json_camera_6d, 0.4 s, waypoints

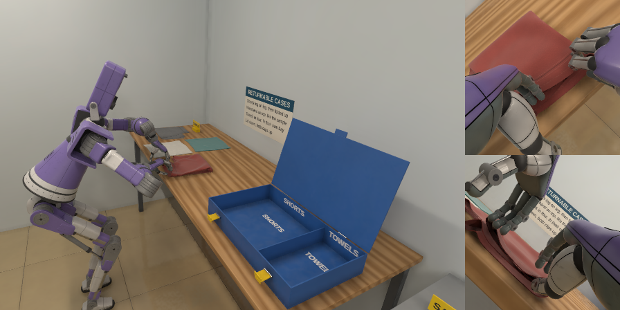R -389 97 1747, 56 54 63, 51 -82 25, 16, tips 14 31 125, 21 62 125, 4 63 126, -13 63 121. L -458 43 1813, -27 93 24, -92 -17 -36, 72, tips 15 -3 124, 21 -90 125, 4 -91 125, -13 -91 122. Base. Camera 789, 6 -93 -37
{"right": {"position": [-0.389, 0.097, 1.747], "rotation": [-0.653, -0.180, 0.735, 0.513, -0.820, 0.255], "gripper": 0.016, "thumb": [0.014, 0.031, 0.125], "index": [0.021, 0.062, 0.125], "middle": [0.004, 0.063, 0.126], "ring": [-0.013, 0.063, 0.121]}, "left": {"position": [-0.458, 0.043, 1.813], "rotation": [0.298, 0.320, -0.899, -0.917, -0.166, -0.363], "gripper": 0.072, "thumb": [0.015, -0.003, 0.124], "index": [0.021, -0.090, 0.125], "middle": [0.004, -0.091, 0.125], "ring": [-0.013, -0.091, 0.122]}, "base": [0.000, 0.000, 0.000]}

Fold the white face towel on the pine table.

{"right": {"position": [-0.385, 0.086, 1.745], "rotation": [-0.665, -0.209, 0.717, 0.580, -0.750, 0.319], "gripper": 0.022, "thumb": [0.015, 0.028, 0.125], "index": [0.021, 0.065, 0.125], "middle": [0.004, 0.065, 0.126], "ring": [-0.013, 0.066, 0.121]}, "left": {"position": [-0.457, 0.028, 1.813], "rotation": [0.296, 0.325, -0.898, -0.916, -0.168, -0.363], "gripper": 0.070, "thumb": [0.015, -0.005, 0.124], "index": [0.021, -0.089, 0.125], "middle": [0.004, -0.089, 0.125], "ring": [-0.013, -0.090, 0.122]}, "base": [0.000, 0.000, 0.000]}
